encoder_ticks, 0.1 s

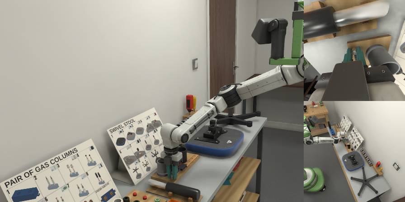R joints 5 66 -104 67 72 -69 -21, 873 252 36, 0 0 -100, 100 -1 0, 17. Torso joints 508. Base. Camera 291 1295 729, 52 -81 -25, -85 -53 -6
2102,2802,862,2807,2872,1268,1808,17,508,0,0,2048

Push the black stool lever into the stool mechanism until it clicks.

2131,2842,870,2881,2886,1229,1838,0,508,0,0,2048
